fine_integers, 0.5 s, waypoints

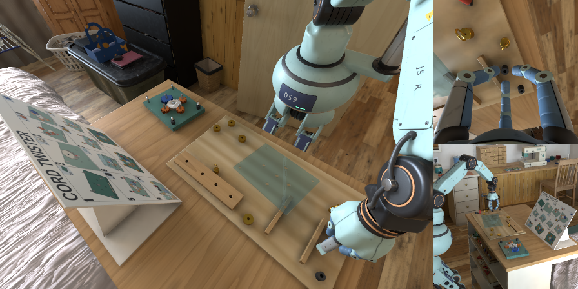R 505 297 842, 0 1 -100, 84 54 1, 26, tips 0 -21 147, 18 11 146, -18 10 146. Base. Camera 741 173 1306, -47 -42 -78, -64 76 -2
50505,29685,84214,-15124,-27529,-131,2572,0,-2071,14652,1831,1067,14612,-1793,1032,14624,0,0,0

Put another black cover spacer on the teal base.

50488,29684,82194,-14962,-27638,-85,2488,0,-2079,14652,1793,1038,14607,-1799,1044,14620,-66,2,-3
